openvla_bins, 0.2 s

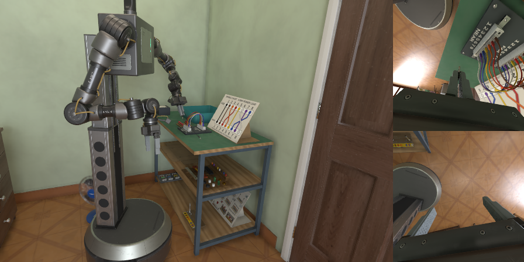R -208 90 1072, 5 99 9, 53 5 -84, 110. L -101 -119 1587, 27 95 -13, 80 -15 58, 5. Base. Camera 1265, 5 -96 -28

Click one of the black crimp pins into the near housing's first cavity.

128 128 128 128 128 128 255 118 127 165 111 118 111 0 128 128 128
